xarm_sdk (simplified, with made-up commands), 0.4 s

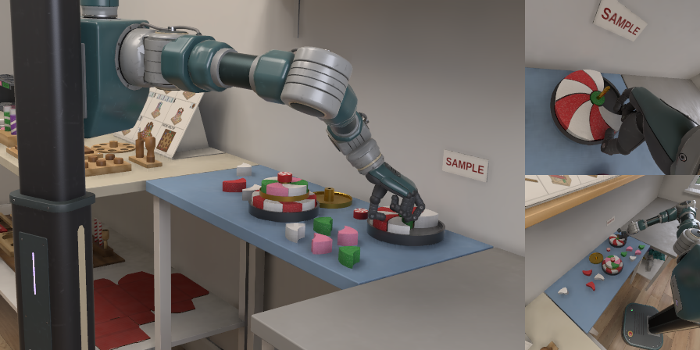R 342 -538 838, 5 1 -100, 37 -93 1, 23, tips 16 20 106, 17 71 108, 7 45 63, -10 43 56, -22 42 51. Base. Camera -1097 -1002 1307, 85 46 -24, 48 -87 3
arm.set_servo_cartesian([341.8, -537.8, 837.7, 179.3, -2.9, 21.5])
arm.set_gripper_position(206)
arm.move_thumb(16.3, 19.8, 106.3)
arm.move_index(17.5, 71.5, 108.5)
arm.move_middle(6.6, 44.7, 62.8)
arm.move_ring(-9.8, 43.0, 55.7)
arm.move_little(-22.0, 41.9, 50.7)
base.move(0.0, 0.0, 0.0)

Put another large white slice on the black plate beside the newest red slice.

arm.set_servo_cartesian([341.7, -537.0, 839.9, 179.1, -2.9, 21.5])
arm.set_gripper_position(221)
arm.move_thumb(16.4, 17.8, 108.3)
arm.move_middle(6.6, 44.7, 62.7)
arm.move_ring(-10.0, 42.4, 55.8)
arm.move_little(-21.6, 41.9, 50.7)
